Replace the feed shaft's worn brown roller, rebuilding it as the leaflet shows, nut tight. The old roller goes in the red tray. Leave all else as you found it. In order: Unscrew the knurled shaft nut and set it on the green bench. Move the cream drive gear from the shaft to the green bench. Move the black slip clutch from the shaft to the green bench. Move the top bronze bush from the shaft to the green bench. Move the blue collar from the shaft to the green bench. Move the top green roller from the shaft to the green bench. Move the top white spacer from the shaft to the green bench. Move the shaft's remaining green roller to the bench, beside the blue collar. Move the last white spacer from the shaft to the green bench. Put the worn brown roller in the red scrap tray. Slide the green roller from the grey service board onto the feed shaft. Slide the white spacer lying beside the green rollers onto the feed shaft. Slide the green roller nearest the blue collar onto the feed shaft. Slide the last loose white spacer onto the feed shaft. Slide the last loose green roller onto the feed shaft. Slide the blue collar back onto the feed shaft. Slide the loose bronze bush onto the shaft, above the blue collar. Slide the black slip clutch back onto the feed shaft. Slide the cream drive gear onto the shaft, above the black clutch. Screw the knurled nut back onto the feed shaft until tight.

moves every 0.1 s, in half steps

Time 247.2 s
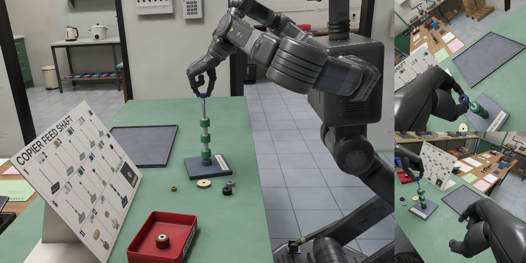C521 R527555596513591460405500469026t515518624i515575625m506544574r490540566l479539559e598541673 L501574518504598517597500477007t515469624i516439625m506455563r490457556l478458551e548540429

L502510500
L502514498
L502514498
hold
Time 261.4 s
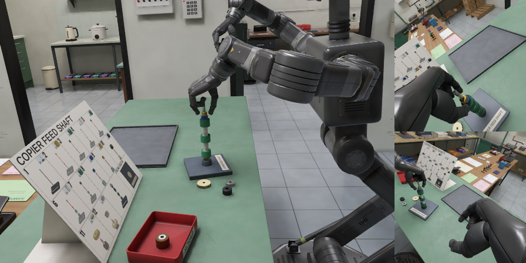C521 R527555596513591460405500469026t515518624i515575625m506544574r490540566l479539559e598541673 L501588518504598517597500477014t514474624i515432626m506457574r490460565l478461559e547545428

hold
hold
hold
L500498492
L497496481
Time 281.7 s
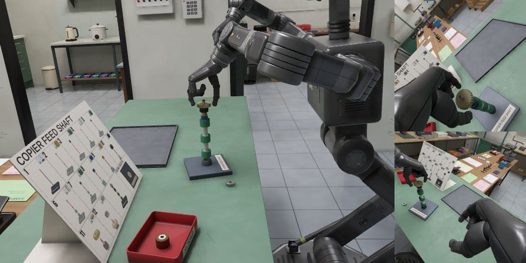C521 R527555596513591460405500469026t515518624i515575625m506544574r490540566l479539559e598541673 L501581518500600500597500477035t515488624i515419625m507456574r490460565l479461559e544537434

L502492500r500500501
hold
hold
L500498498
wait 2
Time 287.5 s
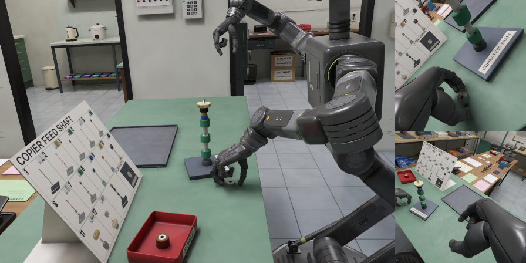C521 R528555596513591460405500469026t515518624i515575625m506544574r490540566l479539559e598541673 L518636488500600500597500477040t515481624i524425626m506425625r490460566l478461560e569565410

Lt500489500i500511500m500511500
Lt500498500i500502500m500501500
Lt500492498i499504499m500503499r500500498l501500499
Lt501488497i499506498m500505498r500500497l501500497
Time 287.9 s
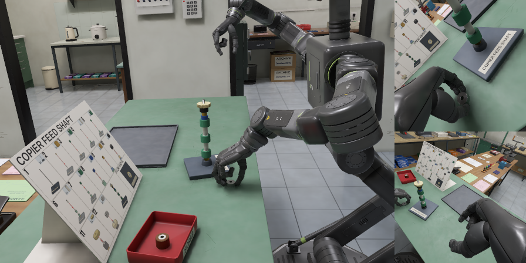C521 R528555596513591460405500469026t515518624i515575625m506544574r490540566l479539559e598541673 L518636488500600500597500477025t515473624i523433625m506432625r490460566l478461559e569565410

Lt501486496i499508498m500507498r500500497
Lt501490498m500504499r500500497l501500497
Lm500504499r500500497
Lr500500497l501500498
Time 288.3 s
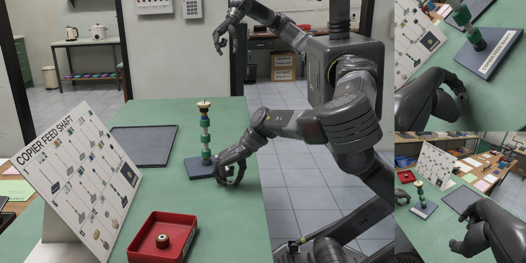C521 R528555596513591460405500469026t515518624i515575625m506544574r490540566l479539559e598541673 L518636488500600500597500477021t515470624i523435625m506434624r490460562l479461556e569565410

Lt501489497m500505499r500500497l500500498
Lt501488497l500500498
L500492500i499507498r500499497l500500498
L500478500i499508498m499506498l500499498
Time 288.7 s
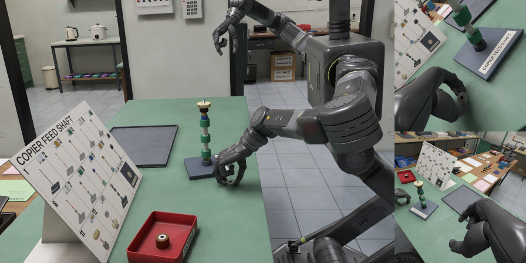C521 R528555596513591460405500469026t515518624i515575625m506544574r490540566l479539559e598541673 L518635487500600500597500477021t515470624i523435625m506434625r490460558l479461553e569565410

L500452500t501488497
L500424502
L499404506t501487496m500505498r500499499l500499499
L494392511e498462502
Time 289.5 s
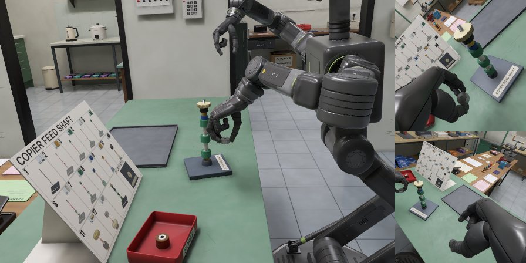C521 R528555596513591460405500469026t515518624i515575625m506544574r490540566l479539559e598541673 L515600493499600500597501477020t515470624i523435625m506435625r490458556l478458551e567554412

L481396535e459446533
L481394537e460440537
L477402545
L469412555
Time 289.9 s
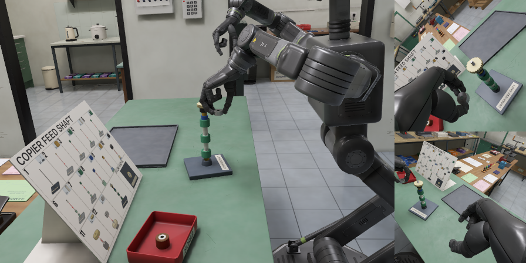C521 R528555596513591460405500469026t515518624i515575625m506544574r490540566l479539559e598541673 L511581501500600500597500477020t515470624i523435625m506435625r490458556l478458550e559543418

L461434568
L456458581
L459482574
L469496557e462476552
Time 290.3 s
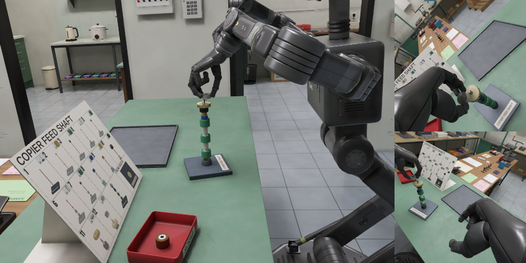C521 R527555597513591460405500469026t515518624i515575625m506544574r490540566l479539559e598541673 L503573515500600500597500477020t515470624i523435625m506435625r490458556l478458550e547535431

L482500531e480486531
hold
hold
hold
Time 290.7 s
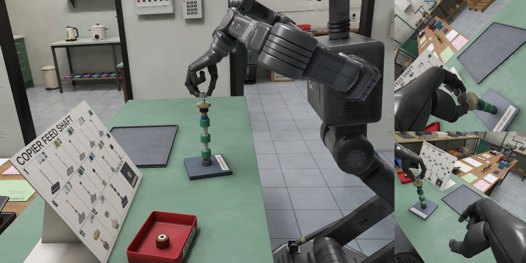C521 R527555596513591460405500469026t515518624i515575625m506544574r490540566l479539559e598541673 L501574518500600500597500477020t515470624i523435625m506435625r490458556l478458550e544533435

hold
L502502500
L502504500
L502508500
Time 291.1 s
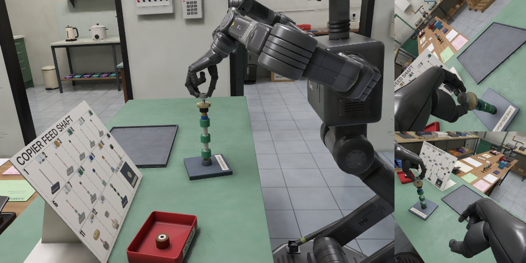C521 R527555597513591460405500469026t515518624i515575625m506544574r490540566l479539559e598541673 L501574518500600500597500477020t515470624i523435625m506435625r490458556l478458550e544534435

L502510498
L500512498
L500510498
hold
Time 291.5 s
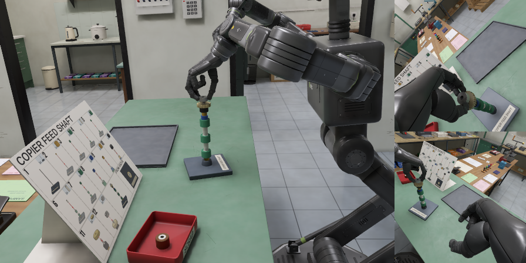C521 R527555596513591460405500469026t515518624i515575625m506544574r490540566l479539559e598541673 L501577518500600500597500477020t515470624i523435625m506435625r490458556l478458550e544535435

hold
hold
L502498498500480500500
L502498498500458500500
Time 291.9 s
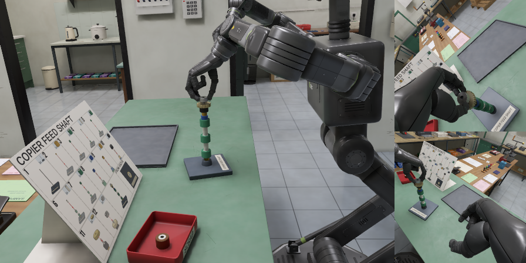C521 R527555596513591460405500469026t515518624i515575625m506544574r490540566l479539559e598541673 L501577518500600500599500485020t515470624i523435625m506435625r490458556l478458550e544534435

L502498500500426500500
L500498500500404500500e468454583
L500498502498390500500e469444600
L502498502498388500500e487424610
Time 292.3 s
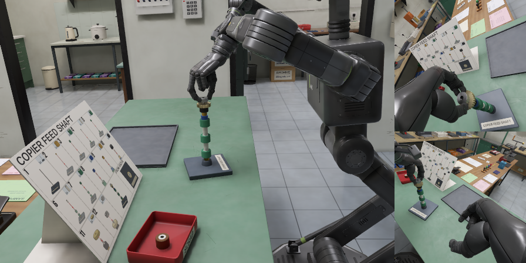C521 R527555597513591460405500469026t515518624i515575625m506544574r490540566l479539559e598541673 L501577518500600501593500537020t514470624i524435625m506434625r490458556l478458550e538527449

L502496500498386500500e510404618
L503496496500384500500t507488497m500508497r500499500e526404621
L501496496500384500500e523430614
L501496496500388500500
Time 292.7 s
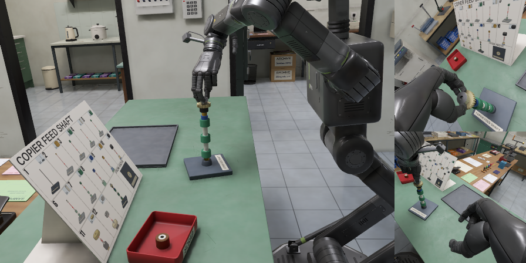C521 R527555597513591460405500469026t515518624i515575625m506544574r490540566l479539559e598541673 L501577519500600500533500594020t510470623i524435625m506434625r490457556l478458550e541510471

L502496498500408500500t509488497
L500498498500434500500
L502500498500464500500
L504504499500488500500t509488497e498500510
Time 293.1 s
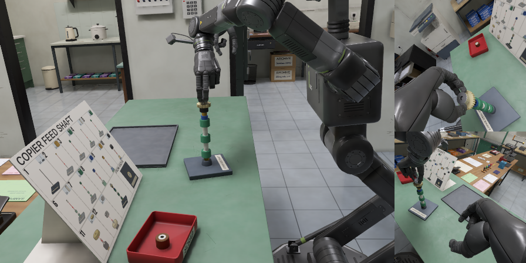C521 R527555597513591460405500469026t515518624i515575625m506544574r490540566l479539559e598541673 L501577519500600500494500600020t510470623i524436625m507433625r490457556l478458550e539511479

L506504499500516500500t511487497
L504504499500544500500
L505504497500578498500
L503504496500604498500e521490435
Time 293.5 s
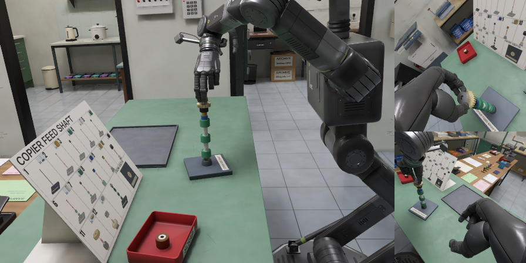C521 R528555597513591460405500469026t515518624i515575625m506544574r490540566l479539559e598541673 L501577518500600500528500596020t516470624i524435625m506435624r490457556l478458550e541510476

L503502496502620500500
L500502498502624500500t502488497i498509498m500505499
L500502500500626500500
L500504500500626500500t499488497m500504499
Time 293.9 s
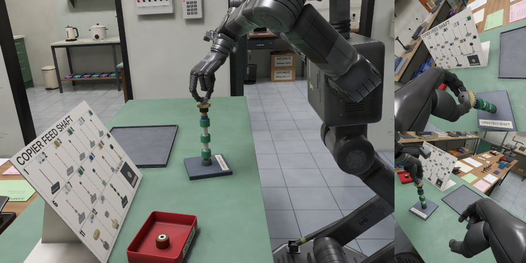C521 R528555596513591460405500469026t515518624i515575625m506544574r490540566l479539559e598541673 L502577518500600500588500547020t519470624i523434626m506436624r490457556l478458550e545511458

L500504500500626500500
L502504500502624500500t499488496e526568385
L502504500502622502500
L502504500502616502500
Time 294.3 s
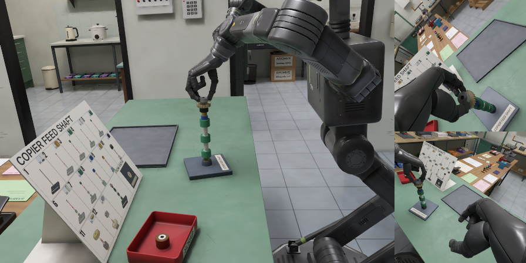C521 R528555596513591460405500469026t515518624i515575625m506544574r490540566l479539559e598541673 L501577518500600500595500470020t518470624i523435625m506436624r490457556l478458550e550522437

L502504498500610502500t499488497
L502502500500604500500
L500502500502602500500e484574477
L500502500502606500500e465596491
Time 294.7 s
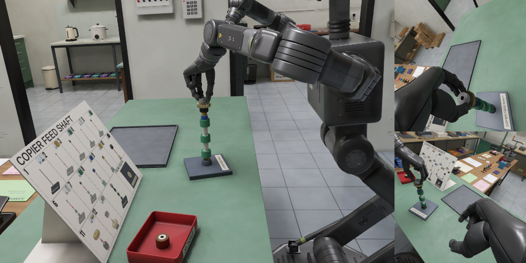C521 R528555596513591460405500469026t515518624i515575625m506544574r490540566l479539559e598541673 L501577518501600499555499417020t516471624i523436625m506436624r490457556l478458550e549535429

L500504498502612502500t500487496i500507498
L500504498502618502500
L500502498502620500500
L500502498502600500500
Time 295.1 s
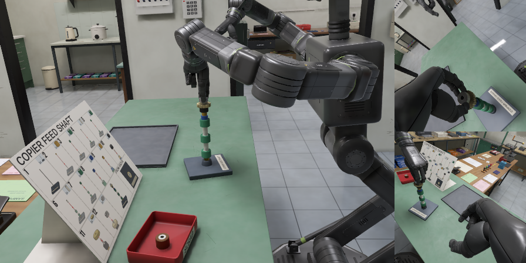C521 R527555596513591460405500469026t515518624i515575625m506544574r490540566l479539559e598541673 L501577518501600500483500401020t516470624i524435625m506436624r490457556l478458550e540548434

L502502498502574500500
L502502498500542502500
hold
hold
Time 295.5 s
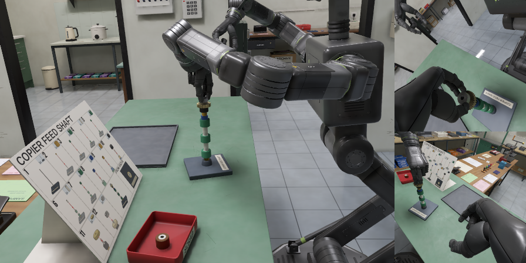C521 R527555596513591460405500469026t515518624i515575625m506544574r490540566l479539559e598541673 L501577518500600500460500409020t516471624i524436625m506436624r490457556l478458550e535550441

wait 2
Lt500493498i499504499m500502499
Lt500501500i500501500m500501500
Li500499500m500499500
Lt500501500i500498500m500498500
Lt500501500i500497500m500497500
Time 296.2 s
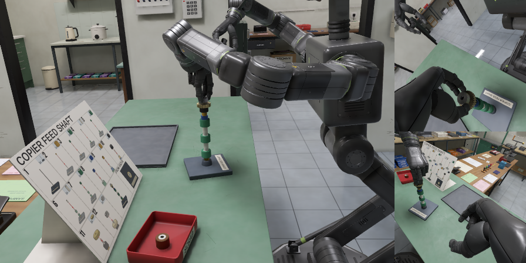C521 R527555597513591460405500469026t515518624i515575625m506544574r490540566l479539559e598541673 L501578518500600500459500409024t516473624i524434625m506434625r490457556l478458550e535550441

Lt500502500i500497500m500497500
Lt500505500i500495500m500495500r500501504l500502503
Ll500501503
Lm500497501r500502507l501502506
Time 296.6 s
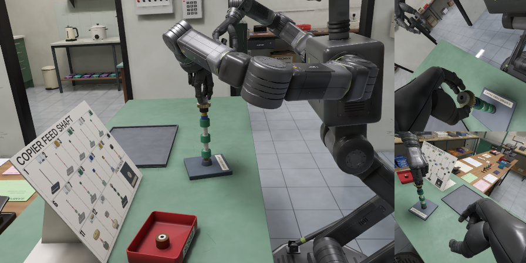C521 R527555596513591460405500469026t515518624i515575625m506544574r490540566l479539559e598541673 L501578518500600500459500409032t516477624i524429625m506429625r490458559l478459553e535550441

Lt499502501l501501503
L502500498500490500500r500499503
L502500498500472500500r500500502l500500502
L502498498500444500500r500500502e530490461
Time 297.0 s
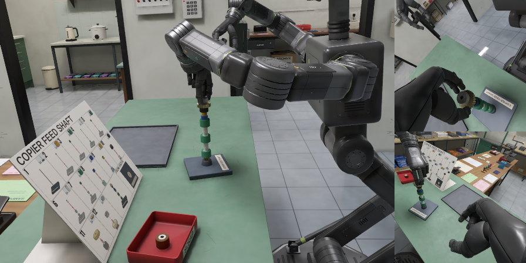C521 R527555597513591460405500469026t515518624i515575625m506544574r490540566l479539559e598541673 L501578518500600500470500405035t515479625i524428625m506428626r490459564l478461557e536550439

L503496496502416500500
L505496497502398500500r500501501l500500502
L505498497502394500500r500501501e550470452
L504496501500394500500l501500501
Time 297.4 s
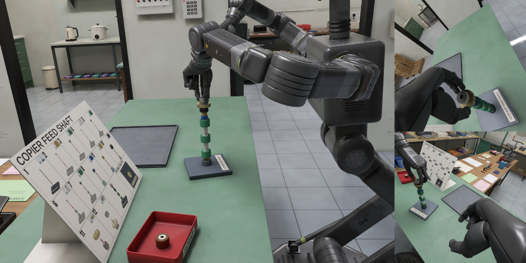C521 R528555596513591460405500469026t515518624i515575625m506544574r490540566l479539559e598541673 L501578517500600500526500403035t515479625i524428625m506428626r490460566l478461559e544546429

L504496503500392500500
L504498503500392500500
L502498502502394502500e500448522
L502498500500392502500
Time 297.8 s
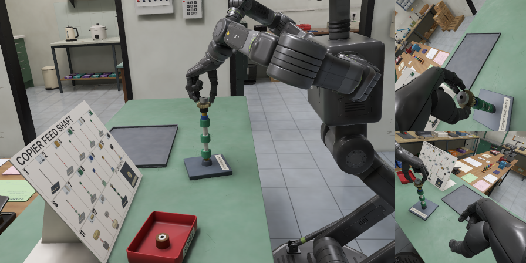C521 R528555596513591460405500469026t515518624i515575625m506544574r490540566l479539559e598541673 L502578518500600500582500443035t515479625i524428625m506428626r490460566l479461559e548538430

L500496500500390500500
L500498502500388500500e467440579
L500498502500388500500
L500498500500388500500e468444602
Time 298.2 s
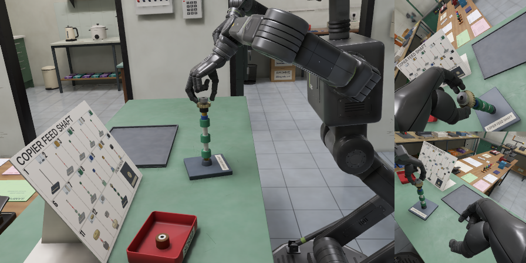C521 R527555597513591460405500469026t515518624i515575625m506544574r490540566l479539559e598541673 L501578518500600501598500522035t515479625i524428625m506428626r490460566l479461559e542527443

L502498500500388500500
L502498500498388498500e487440612
L502500500498386498500e504428619
L500496498498392498500e518428611
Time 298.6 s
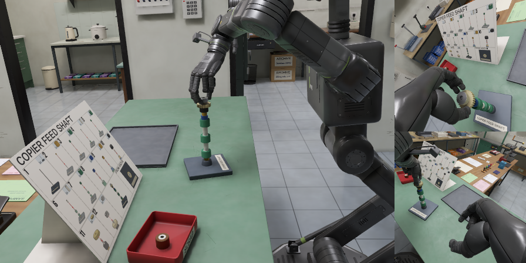C521 R527555597513591460405500469026t515518624i515575625m506544574r490540566l479539559e598541673 L501578518500600500557500582035t515479625i524428625m506428626r490460566l479461559e539515463

L502496498498416500500e516452589
L502496498500442500500
L501498496500470500500e503492529
hold
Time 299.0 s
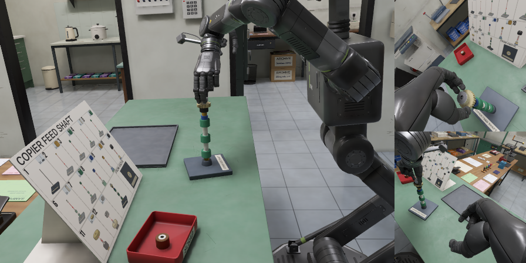C521 R527555597513591460405500469026t515518624i515575625m506544574r490540566l479539559e598541673 L501578519500600500525500597035t515479625i524428625m506428626r490460566l479461559e541509475

hold
L502498500t500494500i500504500m500504500
Lt500493500i500505500m500505500
Lt500493500i500506500m500505500
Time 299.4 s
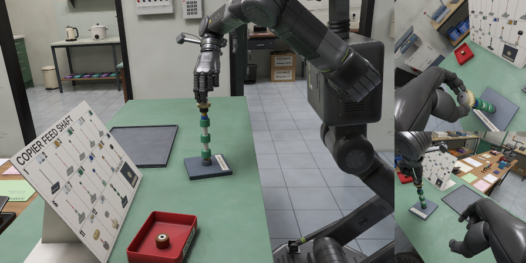C521 R527555597513591460405500469026t515518624i515575625m506544574r490540566l479539559e598541673 L501578519500600500525500597026t515473625i524432626m506432626r490460566l479461559e542509476

Lt500495500i500506500m500506500
Lt500497499i499502499m500502499
Lt501492497i499503499m500503498r500499498l500500499
Lt501486495i499505498m500505497r500500497l500500497
Lt501486496m500506498r500500497
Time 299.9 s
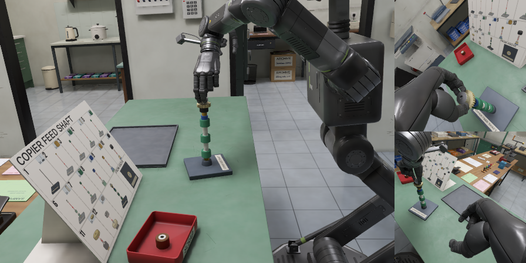C521 R527555597513591460405500469026t515518624i515575625m506544574r490540566l479539559e598541673 L501578519500600500525500597021t515470624i524434625m506434625r490460564l479460558e541509476

L503498496500506500500i499507498m500507498r500500497l501500498
L503498496500522500500r500500497l501499498
L503498496502544500500r500500497l501499498
L503498496502574500500m500506498r500500497l500500498
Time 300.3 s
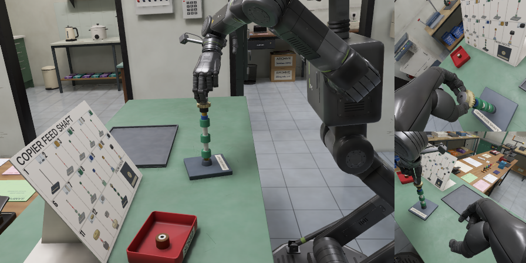C521 R527555597513591460405500469026t515518624i515575625m506544574r490540566l479539559e598541673 L501578519500600500538500593020t516470624i524434625m506434625r490460561l479460555e542509473

L503498496500598500500r500499497l500500498e521500423
L503498496500610500500
L503498496500610500500r500499498l500499498e525520399
L501498496502610500500
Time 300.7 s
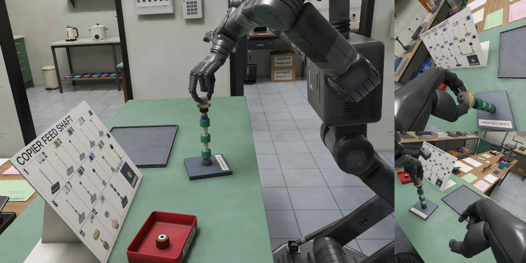C521 R528555597513591460405500469026t515518624i515575625m506544574r490540566l479539559e598541673 L501578518501600500588500548020t516470624i524435625m506435625r490459558l479459553e546511456

L501498496502610500500e526548393
L501498496502612500500r499499499l500499499
L501498496500610502500
L500498498500606502500e516566426
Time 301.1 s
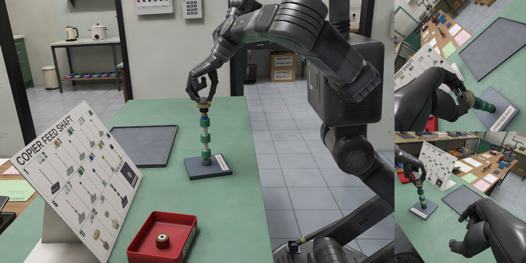C521 R528555596513591460405500469026t515518624i515575625m506544574r490540566l479539559e598542673 L502578518500600500597500476020t516470624i524435625m506435625r490458556l478458551e550521437

L500498498500604500500t499487496r500499499
L500498498502600500500
L498498498502600500500e478586475
L498498498502602500500e461600493
